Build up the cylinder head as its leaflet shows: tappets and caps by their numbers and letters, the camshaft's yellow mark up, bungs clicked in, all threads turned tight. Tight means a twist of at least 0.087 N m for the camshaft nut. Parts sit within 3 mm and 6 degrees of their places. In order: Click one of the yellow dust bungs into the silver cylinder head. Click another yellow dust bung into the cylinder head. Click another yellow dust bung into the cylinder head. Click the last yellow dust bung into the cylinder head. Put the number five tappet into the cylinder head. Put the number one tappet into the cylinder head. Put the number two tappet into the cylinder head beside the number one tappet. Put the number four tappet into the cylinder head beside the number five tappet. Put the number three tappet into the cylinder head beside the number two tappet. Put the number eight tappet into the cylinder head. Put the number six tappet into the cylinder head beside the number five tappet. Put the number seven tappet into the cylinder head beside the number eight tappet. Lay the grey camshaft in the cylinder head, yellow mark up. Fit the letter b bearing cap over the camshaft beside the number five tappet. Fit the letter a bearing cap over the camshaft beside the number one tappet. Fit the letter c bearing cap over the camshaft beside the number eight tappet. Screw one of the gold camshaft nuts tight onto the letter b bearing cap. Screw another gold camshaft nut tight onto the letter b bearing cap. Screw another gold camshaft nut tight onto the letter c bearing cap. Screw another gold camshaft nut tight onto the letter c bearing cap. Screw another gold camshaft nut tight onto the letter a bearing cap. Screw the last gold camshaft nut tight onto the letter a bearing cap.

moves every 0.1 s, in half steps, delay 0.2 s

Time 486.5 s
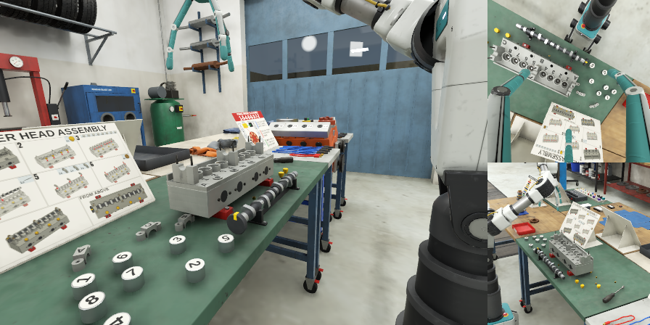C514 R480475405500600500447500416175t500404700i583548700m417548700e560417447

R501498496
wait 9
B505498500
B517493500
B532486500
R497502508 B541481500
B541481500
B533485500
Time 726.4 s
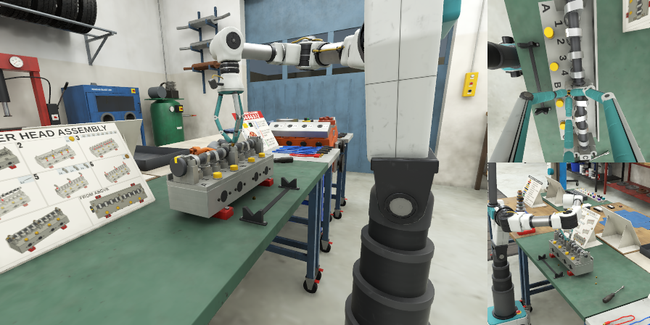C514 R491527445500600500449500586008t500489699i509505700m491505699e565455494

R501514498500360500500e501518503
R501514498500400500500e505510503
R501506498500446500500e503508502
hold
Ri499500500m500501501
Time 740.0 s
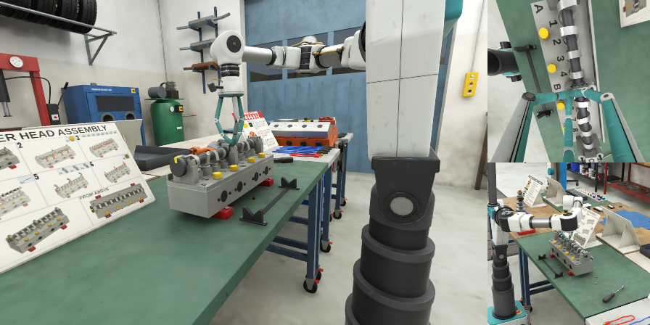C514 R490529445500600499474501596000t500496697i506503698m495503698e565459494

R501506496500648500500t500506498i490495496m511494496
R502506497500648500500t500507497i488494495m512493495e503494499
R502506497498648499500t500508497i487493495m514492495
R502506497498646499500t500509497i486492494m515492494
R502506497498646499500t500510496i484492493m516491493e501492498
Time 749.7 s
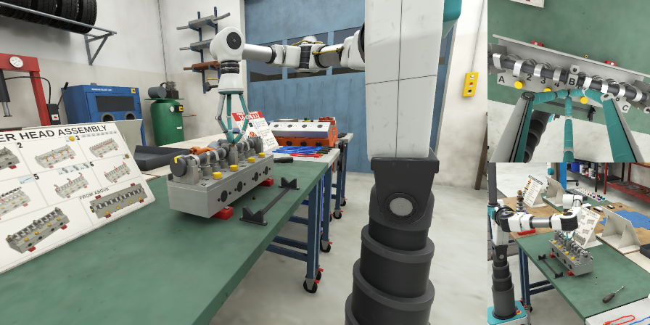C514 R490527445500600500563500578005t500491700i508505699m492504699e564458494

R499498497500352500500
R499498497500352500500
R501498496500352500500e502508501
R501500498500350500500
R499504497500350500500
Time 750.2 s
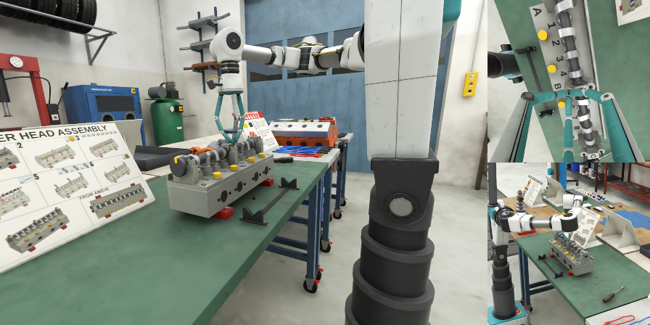C514 R490527445500600499459501591005t500491700i508505699m492504699e564460494

R499510497500358500500
R499514497500400500500
R502514497500446500500
R502508497
Rm500502501
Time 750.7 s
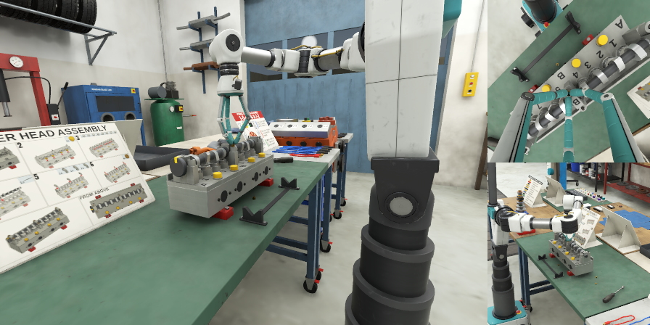C514 R490529445501600499401501511005t500491700i508505699m492504699e564462494

R499504497
hold
Rm499503502
Rt500506498i493496497m505499499
R501508496t500508497i491495496m508497497
R501512496i492495497
Ri493496498
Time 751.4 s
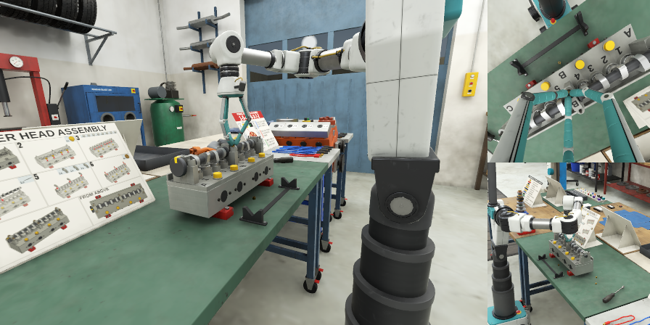C514 R490529445500600500400500503002t500493699i506504698m493503698e564463494

R502512497500508500500t500505498i492495497m509496497e506500502
R501512498500536500500t500506498i491494497m510495497e504500501
R502512497500570500500t500507498i489494496m511495496e506500502
R502512497501596498500t500508497i488493495m512494495e508500503
R502512497499606497500t500509497i486492495m513493495
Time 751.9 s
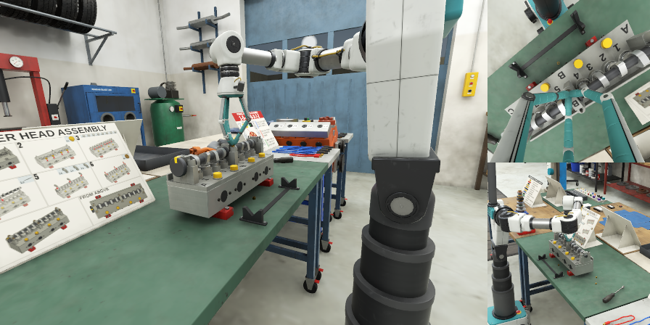C514 R490529445500600500401500513000t500495697i505503698m494503698e564462494

R502512497498610499500t500510496i485492494m515492494
R502512497500610500500t500511496i484491493m516491493
R502512497500610500500t500512495i482490492m517490492
R502512497501610498500t500513495i481489492m519490492
R502512497498610499500t500514494i480489491m520489491e506500502
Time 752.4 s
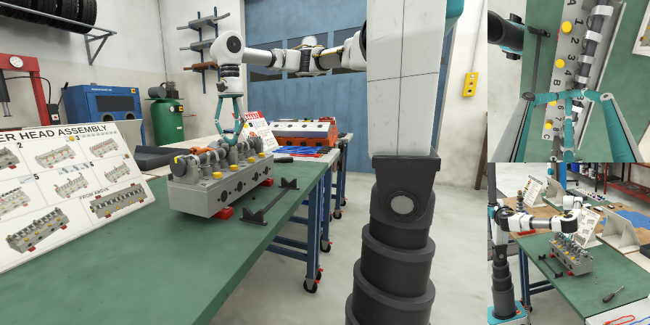C514 R490529445500600499438500578000t500496697i505503698m495503697e564462494

R502512497498610499500t500515494i478488490m521488490e506498502
R502512497500610500500t500516493i477487489m523487489e508498503
R502512497500610500500t500517492i476486488m524487488e506500502
R502512497501610498500t500518492i475486487m525486487
R502510497498608499500t500520492i473485487m526485487
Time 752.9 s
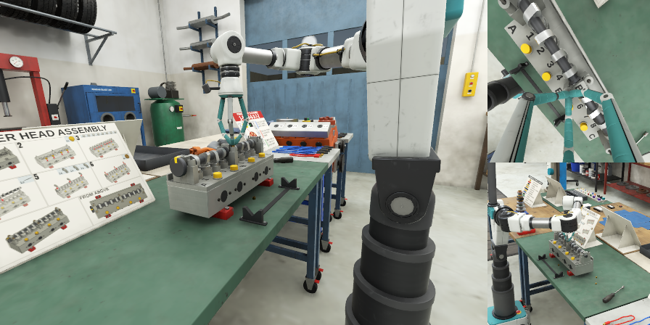C514 R490530445499600500513500599000t500496697i505503698m495503697e564460494

R502510497498608499500t500521491i472484486m527485486
R502510497498604499500i471484485m529484485
R502510497500574500500t500523490i470483484m530483484
R501510496501540498500t500524489i469482483m531483483
Ri467482482m532482482
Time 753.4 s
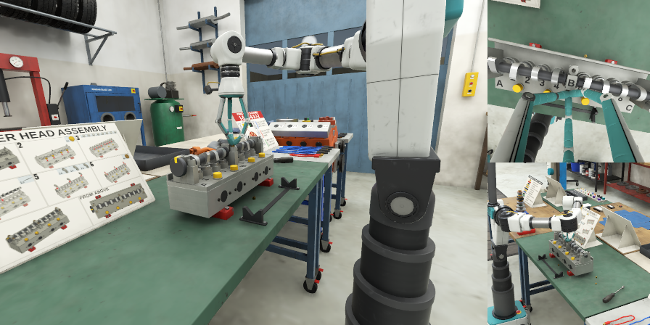C514 R490530445499600500579501562000t500496697i505503697m495503697e565460494

Rt500526488i466481481m533481481
Rt500526487i465480480m535480480
R502510497500506500500t500527487i464479479m536480479
R502510497500530500500t500528486i463479478m537479478e508500503
R502510497498558499500t500529486i462478477m538479477e506500502
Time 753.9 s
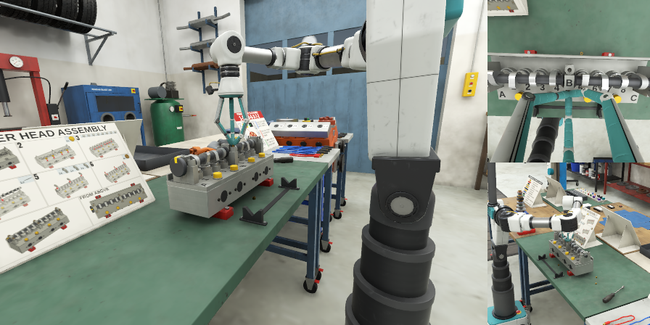C514 R490530445499600500584500554000t500496697i505503697m495503697e564460494

R502510497498580499500t500530485i461478476m539478476e506498502
R502510497498588499500
R502510497500590500500
R501510496500590500500
R501510496500590500500
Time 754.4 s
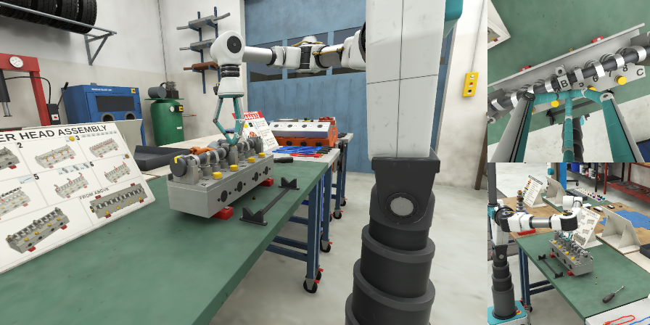C514 R490530445499600500599501511000t500496697i505503697m495503697e565458494

R501510496500590500500
R501510496501590498500e500498500
R501510496501586498500e500496500
R501510496500562500500
R502510497500534500500
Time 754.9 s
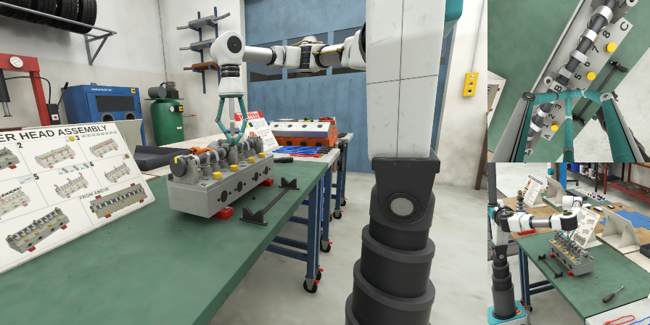C514 R490530445499600501586501449000t500496697i505502697m495503697e564458494

hold
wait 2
R502508497t500530485m538478476
R502504497498500499500t500521490i471484484m528484484
R502494497t500503498i491496496m508496496
R502484497500500500500t500490502i507505502m493504502
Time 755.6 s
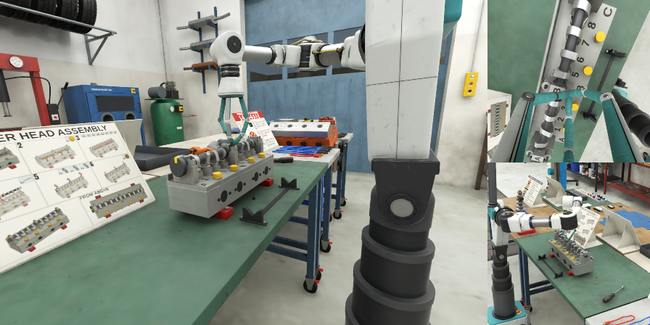C514 R490530445499600501574501433000t500495697i506502698m495503697e564457494

R502476497t500488502i509507502m490506502
R501472498i509506502m488507503
R501480496t500496501m495503501
R499490497
hold
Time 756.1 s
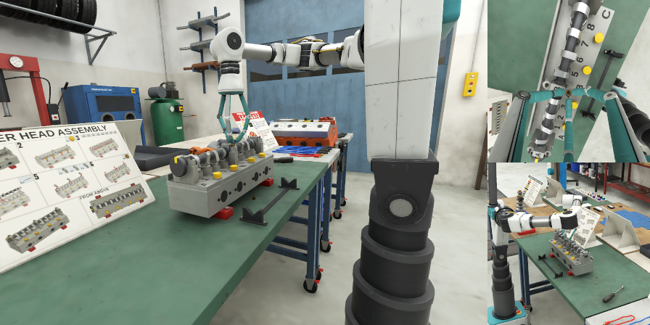C514 R491527445500600501574501433019t500484699i513508699m486508699e565456494

hold
R507486514
R518476535500498500500
R534472572500494500500
R548476603500492500500
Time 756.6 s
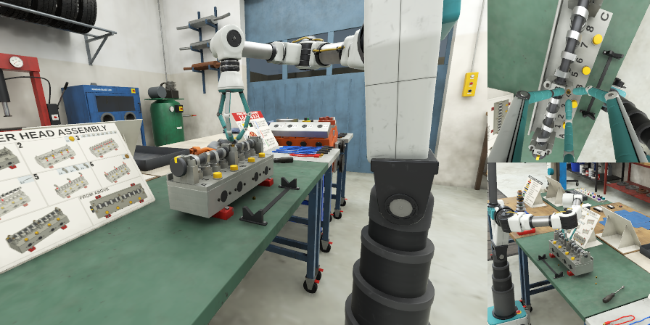C514 R491525446500600501574501433021t500483700i514508699m485509700e565455494

R556484627500490500500e606508521
R559488636501490498500
R560492639501488498500
R561498640501486498500
R561504640501486498500
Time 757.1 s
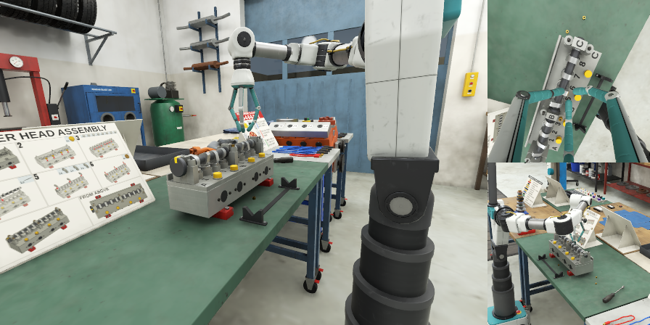C514 R501521470499600500579500438021t500483700i514508699m485509700e583456497

R561512640500486500500
R559528636502486501500
R556548630503484499500e557520497
R552572618503484499500e545522496
R545594603503486499500e535526497
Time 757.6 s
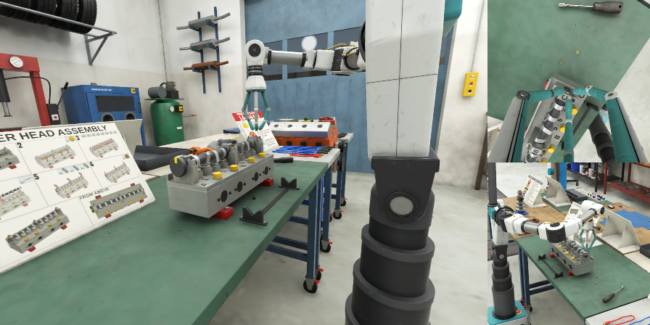C514 R514524501500600499585500447021t500483700i514508699m485509700e601461498

R537616582500488500500e523534498
R529632562502488501500e513536499
R519636541502490501500
R512632522503492499500
R506608509
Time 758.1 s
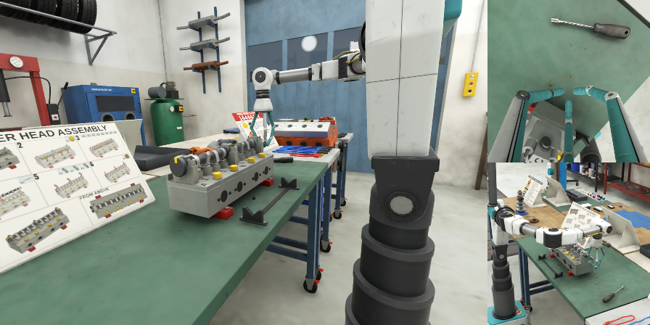C514 R523547521500600499590499456021t500483700i514509699m485509700e608466497

R503578502502496501500
R501542498
hold
hold
hold
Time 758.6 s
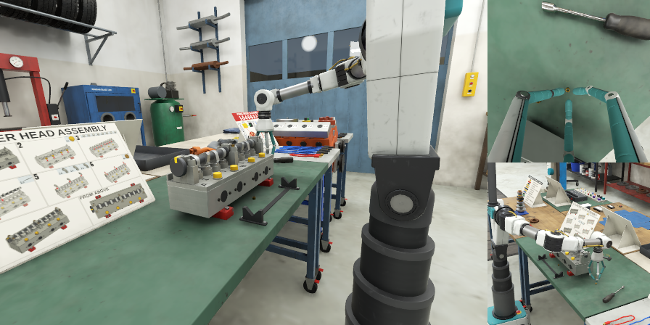C514 R524567523500600500591499459021t500483700i514509699m485509700e607472497

hold
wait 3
R501512496500506500500
R499528497500508500500
R499538497500508500500
R499534497
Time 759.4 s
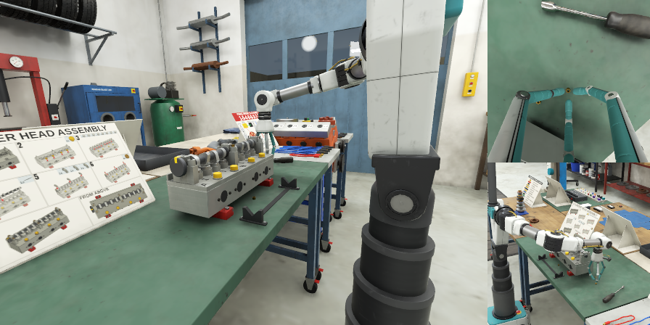C514 R524568523500600500590500457021t500483700i514509699m485509700e607473497

R499522497
hold
hold
hold
Rt500503500i498498500m503498500
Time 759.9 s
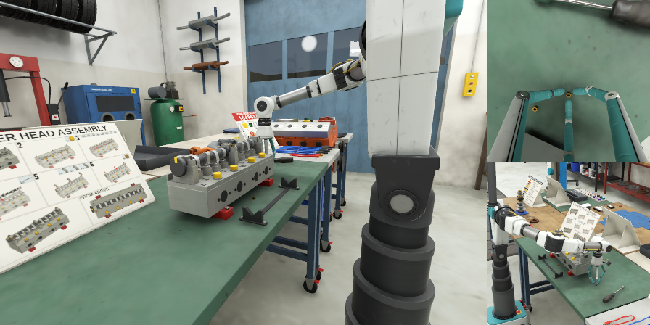C514 R523574523500600500589500455021t500483700i514509699m485509700e605475498

R502498497t500505500i496497500m505497500
Rt500506500
Rt500505500i496498500m505497500
Rt500505500i496498500m505497500
Rt500506500i496498500
Rt500503499i497499499m503498499
Rt500506497i492495496m508495496
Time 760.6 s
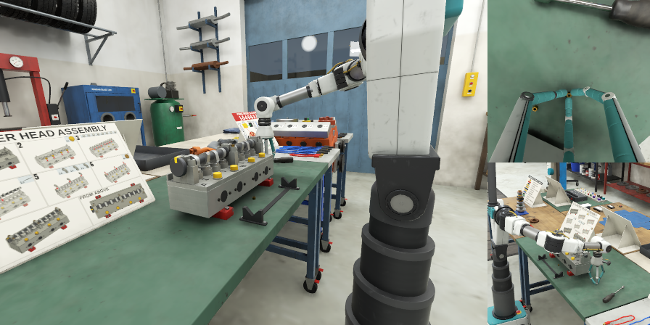C514 R523574523500600500589500455008t500490700i510505700m491505700e605475498

R501500498t500509496i487492494m514492494
Rt500509496m513493494
hold
hold
R499474497i489493495m512493495
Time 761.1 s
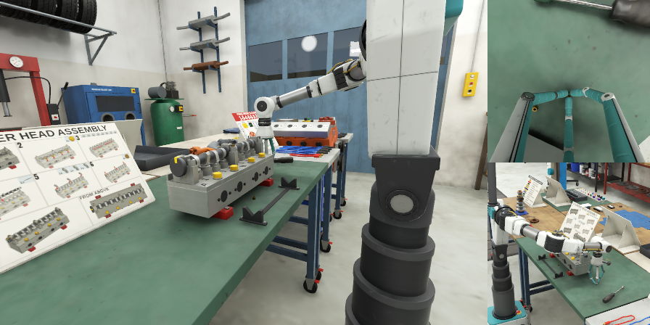C514 R524574523500600500589500455005t500492699i508505699m492505699e605475498

R499444497502498501500
R497400493502486501500
R494368487500468500500
R484348473500448500500e504458501
R477344459499432497500e494456501
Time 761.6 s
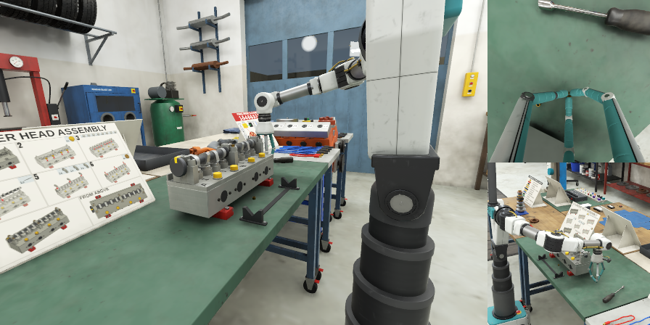C514 R524567523500600500590500457005t500492699i509505699m492505699e607473497

R466352439501418498500e479458503
R456364421501410498500e469464504
R444386403501406498500e457468503
R437406392498404499500e440470504
R431430383498402499500
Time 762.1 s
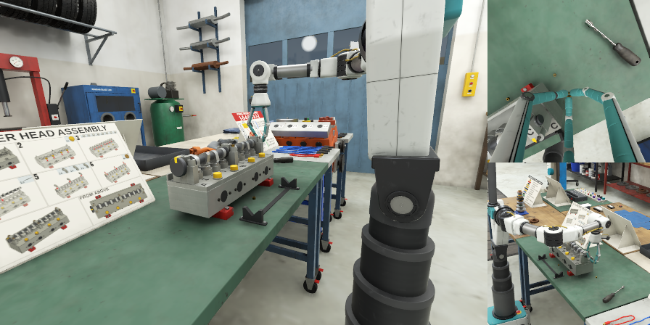C514 R518536514500600501600500506005t500492699i509505699m492505699e606464498

R427450378498402499500
R424466371500402500500
R420474366500404500500i488494495
R419480361500406500500e399484489
R417484360500410500500e392480482
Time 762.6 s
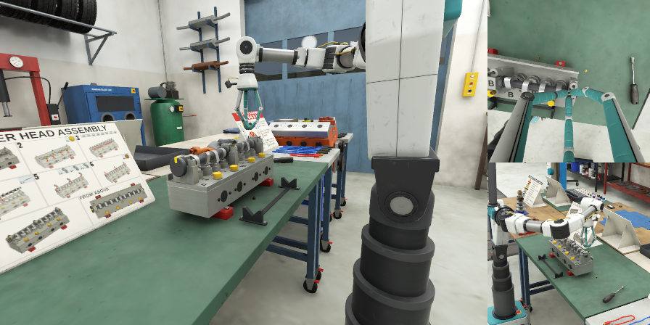C514 R503521490500600501571500570005t500492699i509505699m492505699e591458498

R419490361500420500500
R422496368498432499500
R437506395497450501500
R457516427499466502500
R479514460499482502500
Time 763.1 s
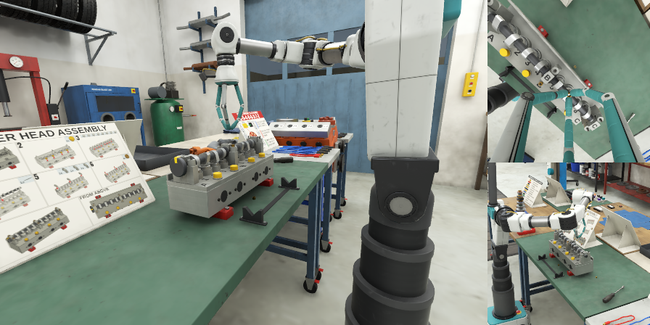C514 R485518461500600501515499599005t500492699i508505699m492505699e566454494

hold
hold
hold
hold
hold
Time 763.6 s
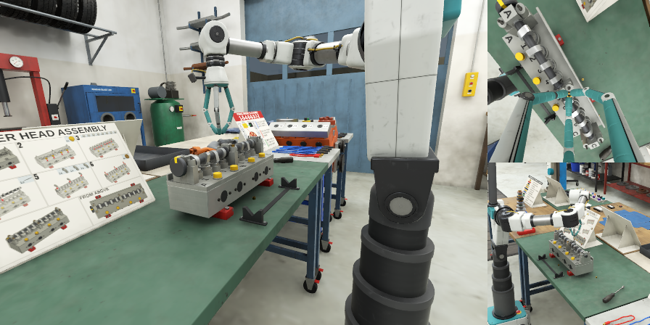C514 R479521452500600500499500600005t500492699i508505699m492505699e558455491

hold
R501514496
R501528496
R501536496
R501530496
R501518496
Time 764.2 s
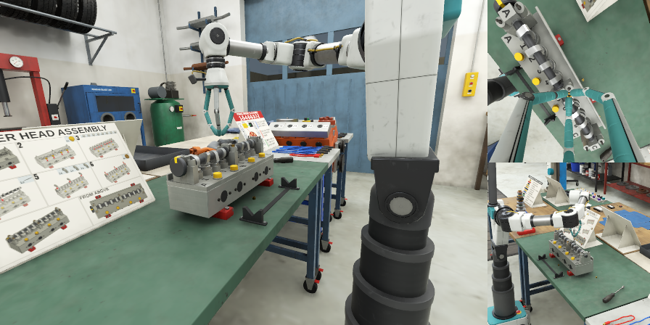C514 R479523452500600500499500600005t500492699i508505699m492505699e558456492

hold
hold
R501498498
hold
hold
hold
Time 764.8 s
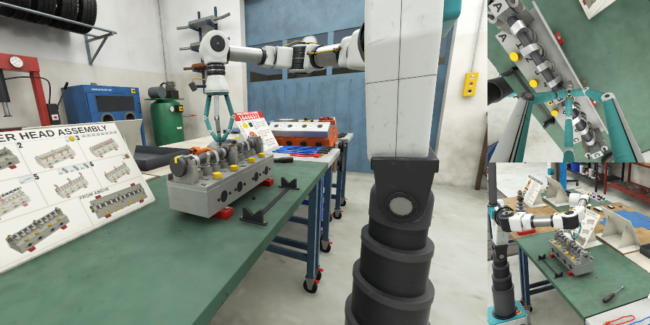C514 R479527451500600500499500600005t500492699i508505699m492505699e558459492

R499500497
R499504497t500507498i488493495m513494495
R501510496
R501512496
R502512497
R501512498
R501512498
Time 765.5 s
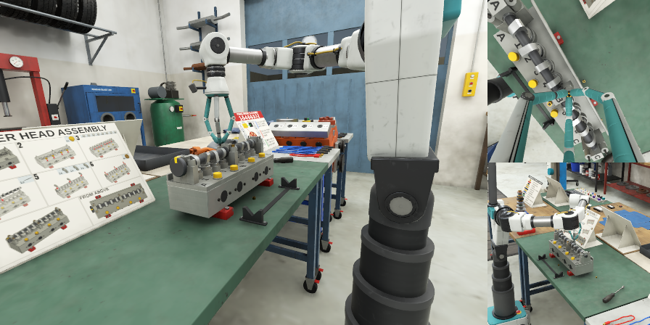C514 R479529451500600500499500600005t500492699i509505699m492505699e558459492

Rt500508497i488494495m512492495
R501496498
R501496498
hold
hold
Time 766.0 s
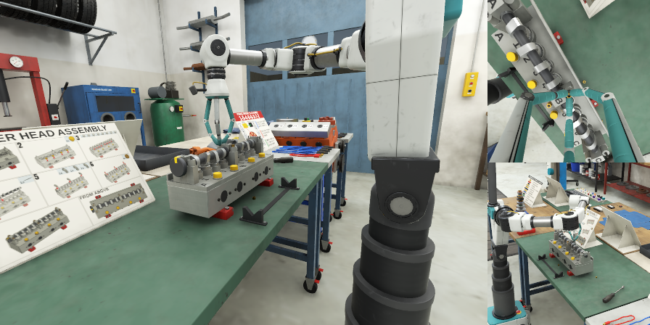C514 R479530451500600500499500600005t500492699i508504699m493506699e558460492

Rm511491495
hold
R502498497500522500500t500512496i483492493m517487492
R501498498500568500500t500517493i477489489m522484488
R503498499500612500500i476489489m522483488
R501494498501638498500t500516494i478491490m518483490
